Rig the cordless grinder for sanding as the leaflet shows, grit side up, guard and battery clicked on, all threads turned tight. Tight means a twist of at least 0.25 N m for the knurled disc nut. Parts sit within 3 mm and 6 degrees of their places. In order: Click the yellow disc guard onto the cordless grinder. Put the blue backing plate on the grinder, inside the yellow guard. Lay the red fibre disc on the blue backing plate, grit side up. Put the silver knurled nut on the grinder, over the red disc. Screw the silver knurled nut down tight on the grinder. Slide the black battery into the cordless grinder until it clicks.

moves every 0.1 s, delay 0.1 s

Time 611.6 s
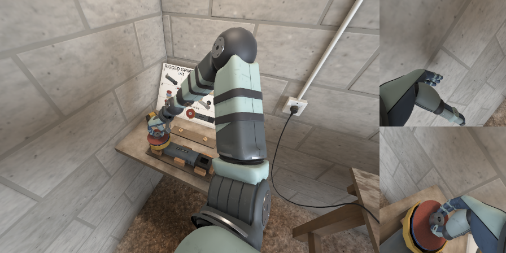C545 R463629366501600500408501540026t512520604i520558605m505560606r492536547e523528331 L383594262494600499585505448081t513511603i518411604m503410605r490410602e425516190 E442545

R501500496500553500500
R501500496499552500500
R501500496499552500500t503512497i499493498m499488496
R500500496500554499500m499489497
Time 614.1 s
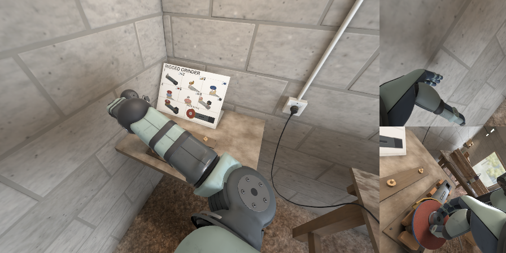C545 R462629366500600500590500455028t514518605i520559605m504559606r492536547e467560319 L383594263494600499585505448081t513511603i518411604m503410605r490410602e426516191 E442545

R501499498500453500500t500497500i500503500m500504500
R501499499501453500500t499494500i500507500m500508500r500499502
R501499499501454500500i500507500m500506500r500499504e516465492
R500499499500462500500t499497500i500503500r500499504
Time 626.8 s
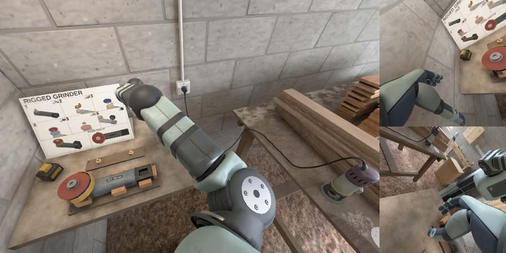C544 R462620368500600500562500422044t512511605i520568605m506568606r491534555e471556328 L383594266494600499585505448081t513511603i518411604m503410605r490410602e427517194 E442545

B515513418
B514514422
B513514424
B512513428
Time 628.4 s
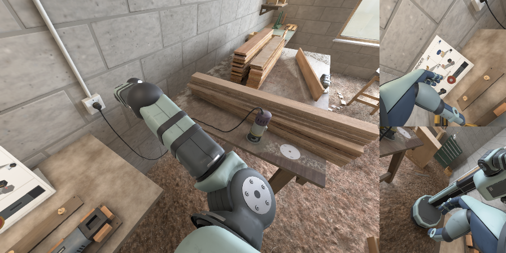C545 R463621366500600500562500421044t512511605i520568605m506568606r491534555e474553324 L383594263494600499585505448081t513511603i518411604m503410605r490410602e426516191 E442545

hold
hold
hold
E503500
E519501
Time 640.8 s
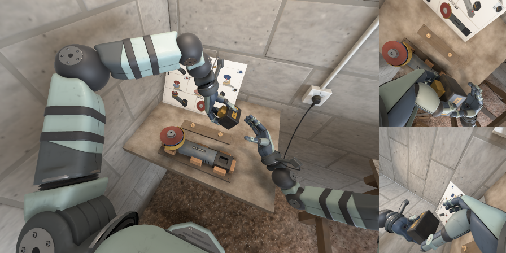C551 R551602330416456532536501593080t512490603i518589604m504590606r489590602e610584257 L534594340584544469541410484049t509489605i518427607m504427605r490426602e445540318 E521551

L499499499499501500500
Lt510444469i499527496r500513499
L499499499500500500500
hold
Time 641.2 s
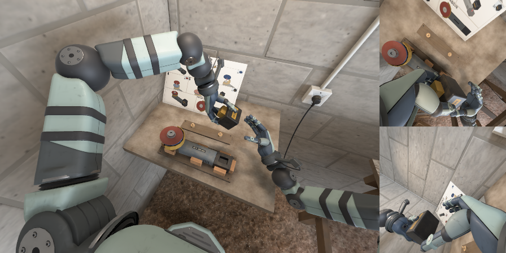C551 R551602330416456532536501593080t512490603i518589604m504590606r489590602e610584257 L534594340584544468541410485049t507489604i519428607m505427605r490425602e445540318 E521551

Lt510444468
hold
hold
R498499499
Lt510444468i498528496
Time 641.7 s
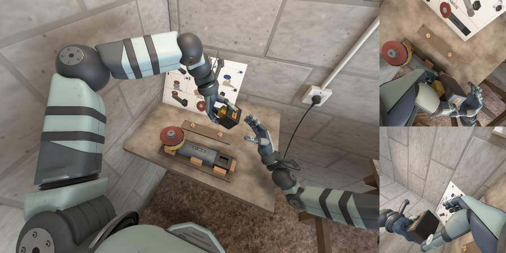C551 R551602330416456532536501593080t512490603i518589604m504590606r489590602e610584257 L534594340584544468541410485049t509489605i519427607m505427605r490426602e445540318 E521551

hold
R499499499
hold
hold
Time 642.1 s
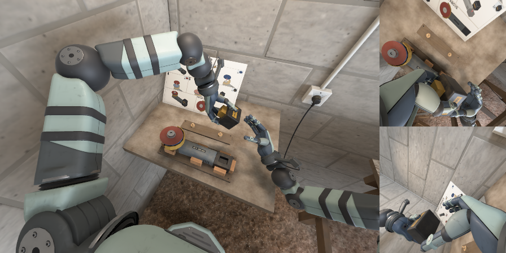C551 R551602330416456532536501593080t512490603i518589604m504590606r489590602e610584257 L534594340584544468541410485049t512488605i517427607m504427605r490427602e445540318 E521551

hold
hold
hold
R493496502501499500500e499503501
R487494506501498500500e497505503
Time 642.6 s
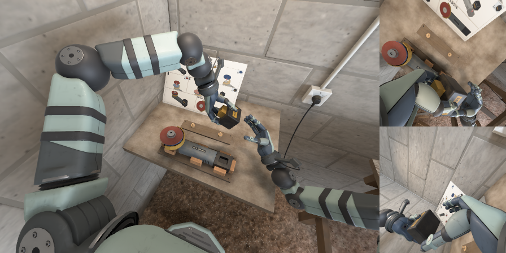C551 R551602331416456532535501594080t512490603i518589604m504590606r489590602e610584257 L534594340584544468541410485049t513488605i517427607m504427605r490427602e445540318 E521551

R481491509501498500500e496506504
R477489510501498500500e494507506
R476488508
R478488506
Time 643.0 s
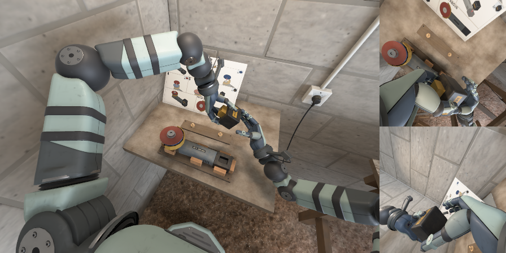C551 R543598335415456529533499595080t512490603i518589604m504590606r489590602e609586259 L534594340584544468541410485049t513488605i517427607m504427605r490427602e445540318 E521551

R482490504
R488493503
R494496501
hold
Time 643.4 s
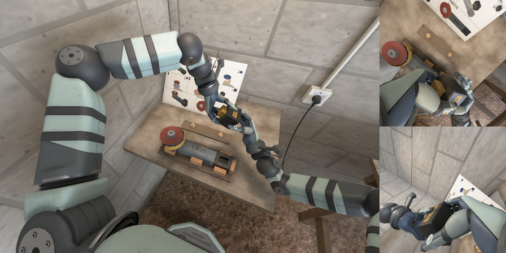C551 R536595337415456529533499595080t512490603i518589604m504590606r489590602e606585262 L534594340584544468541410485049t513488605i517427607m504427605r490427602e446540318 E521551

hold
hold
Ri500501500
hold
R500500498
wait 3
Rt500508501m500496499r500497500
Rt500509501m500495499r500495500
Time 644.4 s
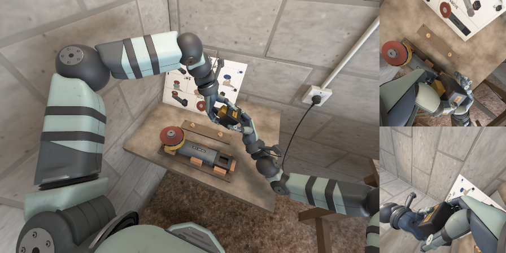C551 R536595337415456529533499595080t512490603i518589604m504590606r489590602e606585263 L534594340584544468541410485049t513488605i517427607m504427605r490427602e445540318 E521551

Rt500508501m500496500r500495500
Rt500506500m500495500r500495500
Rt500506500m500494500r500495500
Rt500505500r500495500
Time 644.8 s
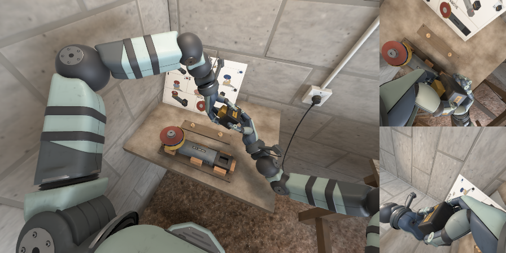C551 R536595337415456529533499595073t513500604i518589604m504583605r489583602e606585263 L534594340584544468541410485049t513488605i517427607m504427605r490427602e445540318 E521551

Rt500506500m500495500r500495500
Rt500501500m500495500r500495500
Rm500499500r500495500
Rt501528497i500486504m500493500r500498500 Lt508445468
R499499498t504551485i499472504m500486499r501500500
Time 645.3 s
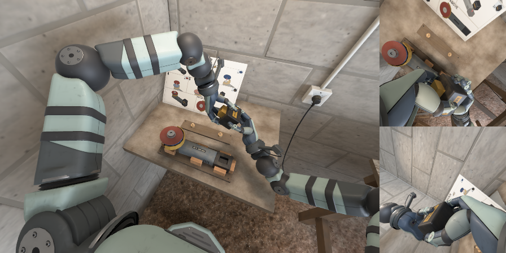C551 R536595337415456529533499595068t513502604i518589604m504578605r489577602e606585263 L534594340584544468541410485049t513488605i517427607m504427605r490427602e445540318 E521551

Rt507563469i499461501m500479497r500499500
Ri499463501r500496500
Rm500482497
Rr500501500
R499499498
hold
Rr500496500 L499499499t502467490i500515499m500515497r500506500
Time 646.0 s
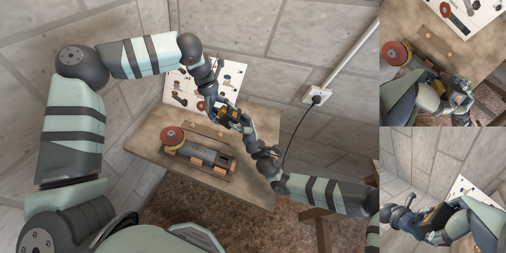C551 R536595337415456529532500595063t513504604i517584606m503576605r489578602e606585262 L534594340584544468541410484049t514488605i517427607m504427605r490427602e445540318 E521551

Lt500501500i500501500m500501500r500501500
Ri500465500r500499500 Li500499500m500499500r500499500
Rr500503500 L498498499
L495496501t501500500i500499501m501500500r500499500
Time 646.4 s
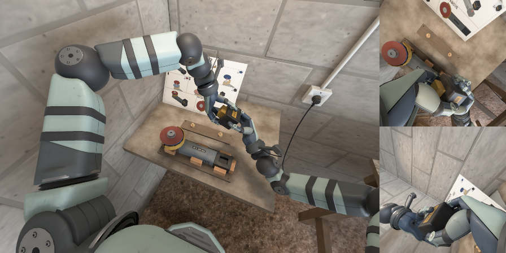C551 R536595337415456529532499595063t511504604i518584606m503576605r489577602e606585262 L533594340584544468541410485054t513491605i517425607m503425606r490425602e445540318 E521551

Ri499466500r500496500 L488493503m501500500
Ri499466500m500481497r501490500 L478488507t501504500i500496500m500496500r500496500
Ri498466500r500494500 L467482510t500509499i500492498m499492500r500492500
R499499498502499497500t510563469i498467500m500482497r500503500 L459478513t499513499i500490497m499489499r500488499
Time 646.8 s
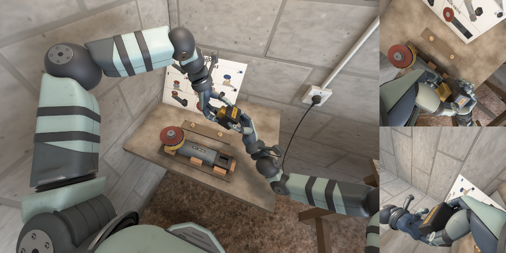C551 R536595337415456529533500595063t510503604i518582606m503576605r489576602e606585262 L527590342584544468541410485060t514493605i517420607m504422606r490422602e442539317 E521551

R500500497504497493500 L455476515t499513500m500490500r500490500
R500502495506494485500i499470500m501483497 L455473515m500495499r500495500
R501504493510490477500t513564469i499470500r501493500 L455470515t499503500m500500499r500500501
R501505491512487472500i498470500r501489500 L456468515m500502500r500503500e499476481
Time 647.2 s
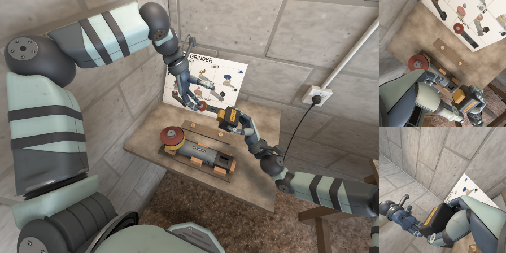C551 R536597335408468521526489596063t508503604i518581607m503575605r489579602e607583262 L509580349584543468541410485081t513507604i517415606m504412605r489411602e433534312 E521551

R500507491513486471500t514564469i498470500r500497500 L456469515m500502500e507473480
R499507490513486470500i498471500r499505500 L463473512i500496499
R499507490513486470500 L474481507m500501500
R498507491513486470500m500485498r500502500 L485489504
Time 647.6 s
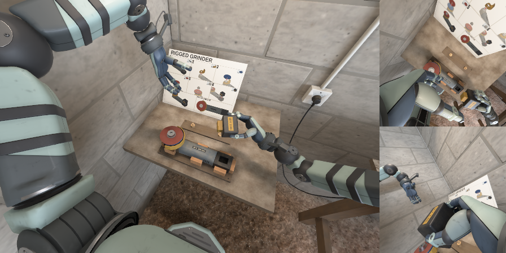C551 R536601331400508499496466594063t512502604i517581607m503574605r489578602e608571262 L492568355584543469541410485081t513507604i517413605m504414605r490414602e433524305 E521551

R498507491513486470500i499472500r501490500
R497507490513487470500 L499499499
R497507489513487470500r500501500
R495507488513486470500r500506500
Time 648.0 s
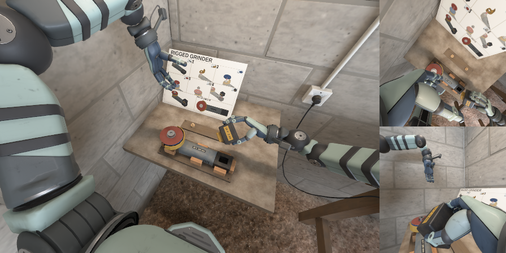C551 R536607327415550485462459583063t514501604i515580607m502573605r490573602e603556263 L490566356584544468541410485081t513507604i517411604m504414605r489414602e435522303 E521551

R495508488514486469500 Li500501500
R495508489513486470500r500499500 Li500502501
R495509488513486470500t507565469r500490500 Li500502501
R495509488513486470500 Li500502501
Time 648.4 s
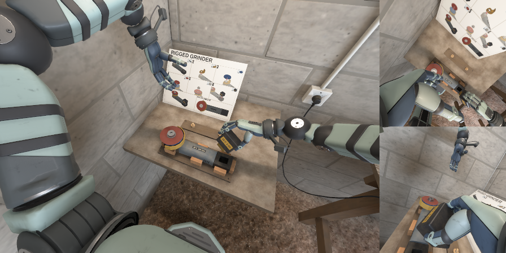C551 R535612323448584484430469564063t514502604i515580607m503573605r490577602e592539265 L490566356584544468541410485081t513507604i517412605m504414605r490414602e435522303 E521551

R495510488513487470500i501473501m501486498r500504500
R496514488512488472500
R497523489511489475500
R498526492507492483500t507565469r500495500
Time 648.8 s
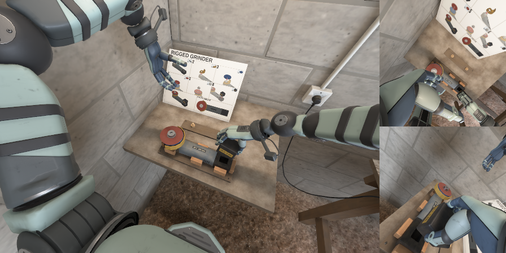C551 R535618319489599495411493545063t513502604i517581607m503574606r490578603e572524265 L490566356584544468541410485080t513507604i517414605m504414605r490414602e436522303 E521551

R500522496503496491500r500491500
R501514498r500494500
R501505498501500500500r500505500
hold
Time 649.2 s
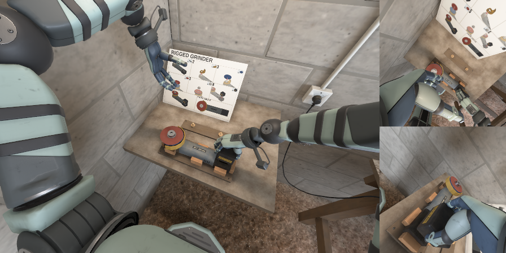C551 R535627317502600499408502540063t512502604i517580607m503574606r489574603e562524268 L490566356584544468541410485080t513507604i517414605m504414605r489414602e436522303 E521551

hold
Ri500474501m501485497r500491500
hold
hold
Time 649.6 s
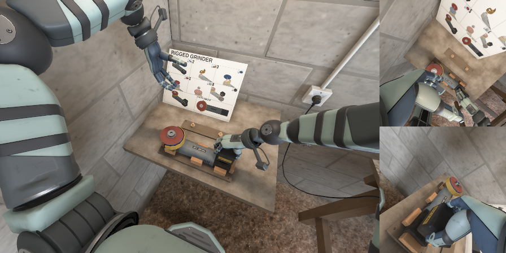C551 R535627318501600500408501540063t511502604i518581607m504574606r489575603e563524268 L490566356584544468541410485080t513507604i517414605m504414605r489414602e436522303 E521551

Rt510565469r500505499
hold
hold
Rr500495500
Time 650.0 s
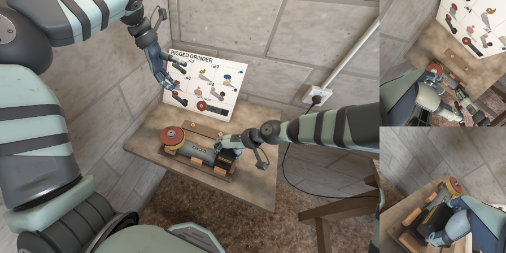C551 R535627317501600500408501540063t512502604i518581607m504574605r489579602e562524268 L490566356584544468541410485080t513507604i517414605m504414605r489414602e436522303 E521551

R501497499r500491500 L500500497
Rm499484497r500496501 L501500497
Ri498475501r500504500
hold
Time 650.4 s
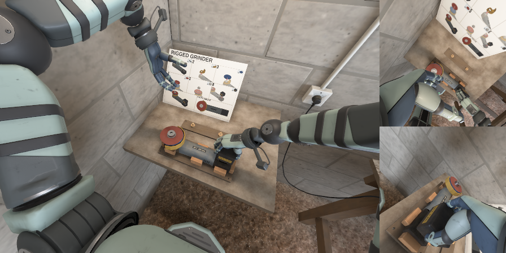C551 R535626318501600500408501540063t513502604i518581607m504574605r489575602e563524268 L490566356584544468541410485080t513507604i517414605m504414605r489414602e435522303 E521551

hold
R500500497505499502500r500494500
R499503496510498504500r501491500
R500505494512498504500r500498500
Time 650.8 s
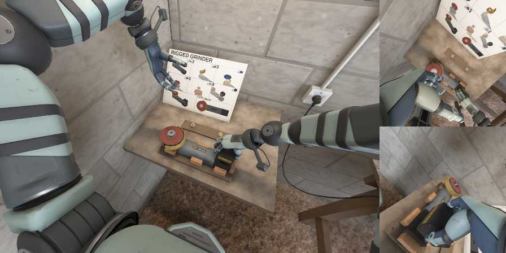C551 R535627317499600504408498539063t513502604i517581607m503574605r489575602e563524267 L490566356584544468541410485080t513507604i517414605m504414605r490414602e436522303 E521551

R502506494510499503500r500505500
R501504496506500502500
R501502497
R501500496r500490500
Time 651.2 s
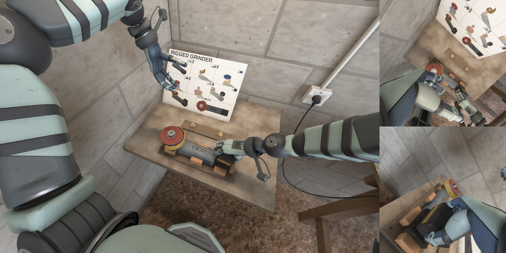C551 R535629317495599516408490538063t513502604i517581607m503574605r489579602e567526268 L490566356584544468541410485080t513507604i517414605m504414605r489414602e435522303 E521551

R502500495499500500500
R501500498495500498500r500498500
R499500502492500496500r500506500
R498501504490500495500
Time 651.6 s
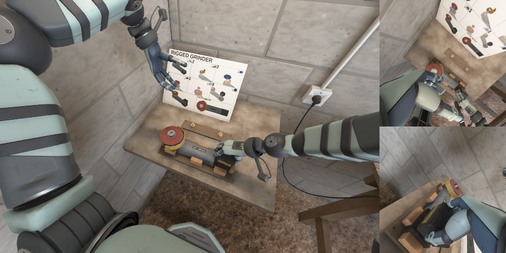C551 R535630316497599511408493538063t513502604i517581607m503574605r489575602e566526268 L490566356584544468541410485080t513507604i517414605m504414605r489414602e435522303 E521551

R498502504490500496500t508565469r500502500
R499504503493500498500r501491500
R499505501
R500504499i500475501r500498500
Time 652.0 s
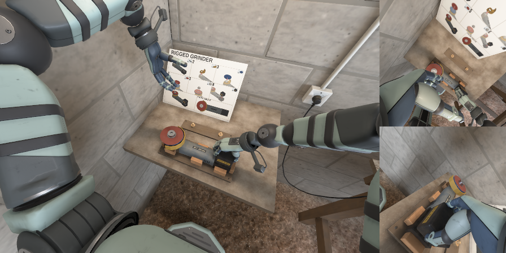C551 R535632317502600499408502538063t513502604i517581607m503574605r490575603e563528270 L490566356584544468541410485080t513507604i517414605m504414605r490414602e436522303 E521551

R500502499i500475501r499506499
hold
Rr500503500
Rt508565468r501493501
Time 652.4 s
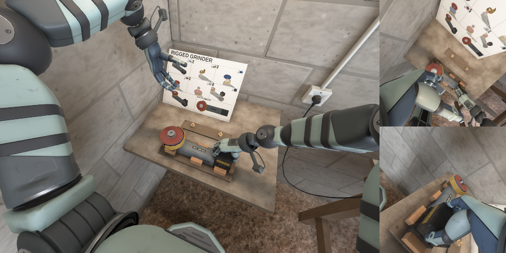C551 R534633318502600499408502538063t513502604i517581607m503574605r489579602e563529272 L490566356584544468541410485080t513507604i517414605m504414605r489414602e435522303 E521551

Rt508565469r501489500
Rr500493500
Rm501485498r500505500
hold
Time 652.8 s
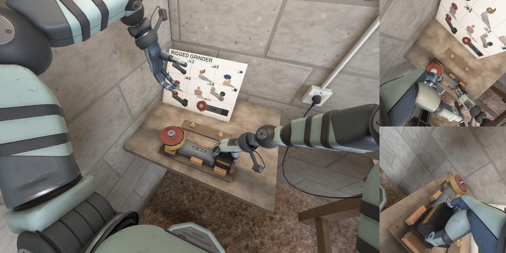C551 R534633318502600499408502538063t512502604i517581607m503574605r490575602e563529272 L490566356584544468541410485080t513507604i517414605m504414605r489414602e435522303 E521551

hold
R500500499i499475501m500484497r500491500
R500502499
R500504499
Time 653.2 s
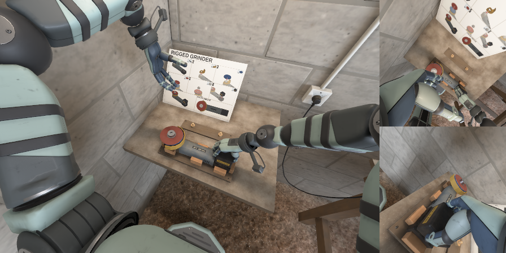C551 R534633318502600499408502538063t512502604i518581607m504574606r490575603e562529272 L490566356584544468541410485080t513507604i517414605m504414605r490414602e435522303 E521551

R500506499i499475501r500505499
R500508499
R500509499
R501510499t508566468m500485498r500497500
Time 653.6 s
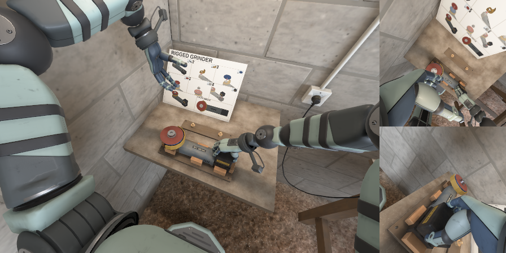C551 R534634319502600500408502538063t513502604i517581607m504574605r490578602e563530273 L490566356584544468541410485080t513507604i517414605m504414605r489414602e436523304 E521551

R501511499t508565469i499465499m500484497r500492501
Ri499465499r500496501
Ri499465499r500503500
R501509499
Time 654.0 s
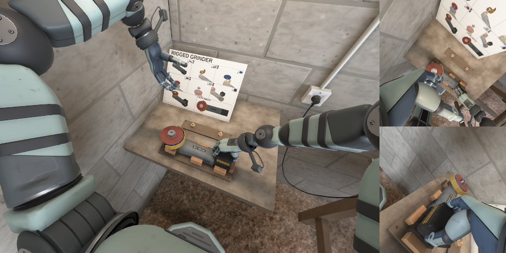C551 R535634319502600500408502538063t513502604i517581607m504574605r490575603e563530274 L490566356584544468541410485080t513507604i517414605m504414605r490414602e436523305 E521551

R501507499
R501503499i499466499r500496500
R501500498i499466499r500494500
R501498499i500466499r500498500
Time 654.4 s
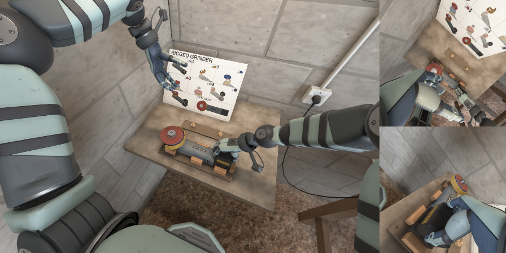C551 R534634318502600499408503538063t513501604i517580607m504574605r490576602e562529273 L490566356584544468541410485080t513507604i517414605m504414605r489414602e436523304 E521551

R501496499i500466499r500504500
hold
hold
Rt507564470i499466499r500493500
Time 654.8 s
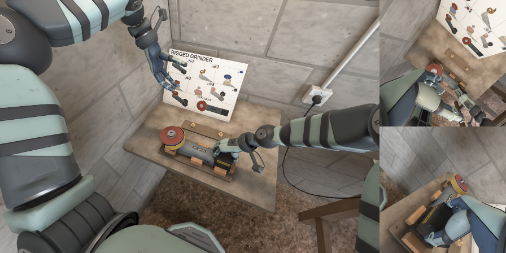C551 R534633318502600499408503538063t513502604i518580607m504574605r490578602e562529271 L490566356584544468541410485080t513507604i517414605m504414605r490414602e436522303 E521551

Ri498466499r500490500
Ri498466498r500499500
Rm500484496r500505500
hold
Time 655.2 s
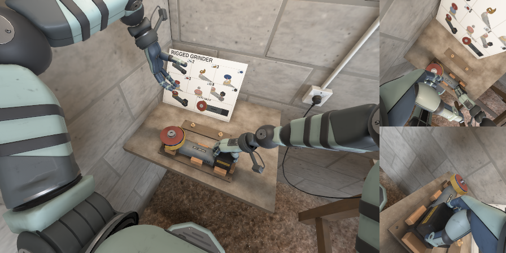C551 R535633317502600499408503538060t513502604i517576607m504574605r489575602e562529272 L490566356584544468541410485080t513507604i517414605m504414605r489414602e436522303 E521551

Ri500472498m500482496r500501500
Rt505552483i500479500m500485498r500495500
R500495499t501519499i500493501m500495500r500498500
Rt500499500i499500500m500499500r500501500
R500494499t500499500m500500499r500502500
R500493499t499499500i499499501m500501500r500502500
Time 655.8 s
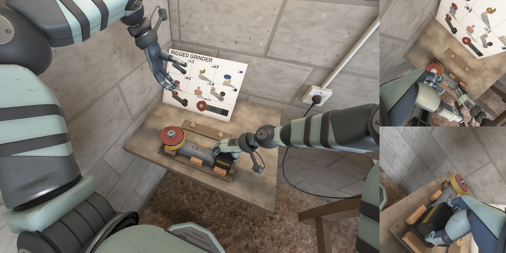C551 R535633317502600499408502538063t513502604i517578607m504576606r489577602e562529271 L490566356584544468541410485080t513507604i517414605m504414605r490414602e435522303 E521551

R500491498t499500500r500502500
R500487498t499499500i500502500m500503500r500504500
R500477498t500494500i501505499m500508500r500507500
R500468498t500489499i501508498m500511500r500510500
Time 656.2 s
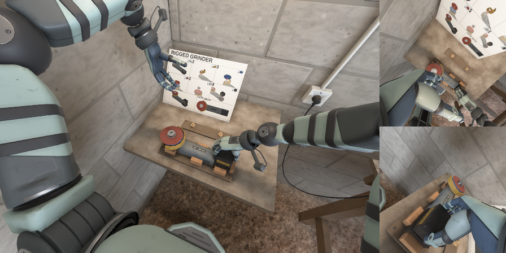C551 R534629318502600500408502538067t512499604i516579607m504577605r489580602e563526270 L490566356584544468541410485080t513507604i517414605m504414605r490414602e435522303 E521551

R501463498i501507498m500510500
R501464498t500496499i500505498
R501472498i500503499
R501481499i500503499
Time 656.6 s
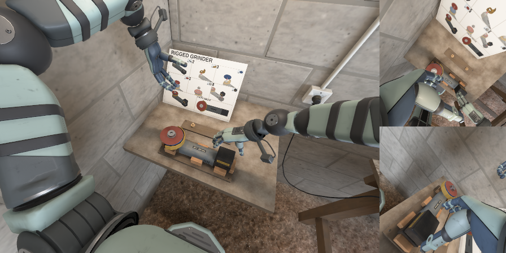C551 R534615318501600500408502538080t512489603i517586605m504589606r489589603e562519262 L490566356584544468541410485080t513507604i517414605m504414605r490414602e436522303 E521551

R501490499m499500500
hold
Ri500502499
hold
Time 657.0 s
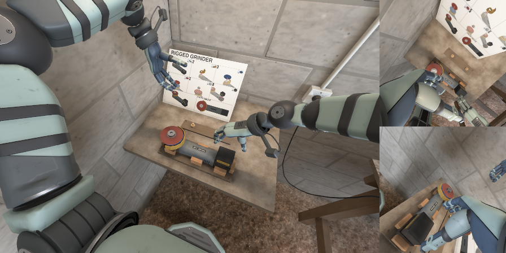C551 R535610318501600499408502538080t512489603i517587605m503590605r489590603e562516259 L490566356584544468541410485080t513507604i517414605m504414605r489414602e436522303 E521551

hold
hold
hold
R500501499
hold
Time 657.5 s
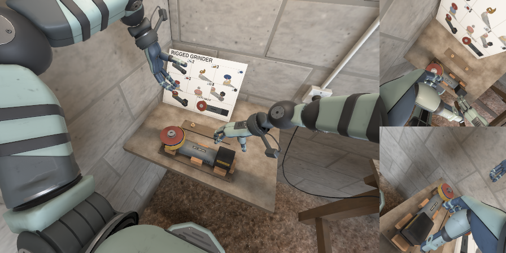C551 R535610318501600499408502538080t512489603i517586605m503590605r489590603e562516259 L490566356584544468541410485080t513507604i517414605m504414605r490414602e436522303 E521551

hold
hold
hold
hold
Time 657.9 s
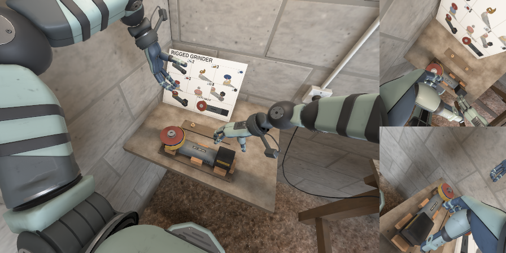C551 R534611318501600499408502538080t512489603i517586605m503590605r489590603e562517260 L490566356584544468541410485080t513507604i517414605m504414605r489414602e436522303 E521551

hold
hold
hold
hold
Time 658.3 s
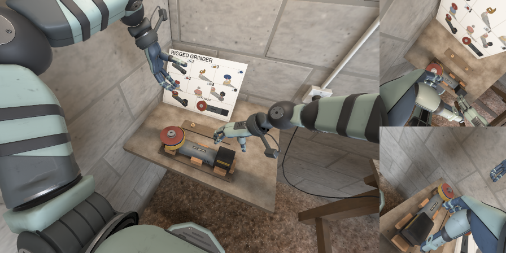C551 R534611318501600499408502538080t512489603i517586605m503590605r489590603e562517260 L490566356584544468541410485080t513507604i517414605m504414605r490414602e436522303 E521551

done
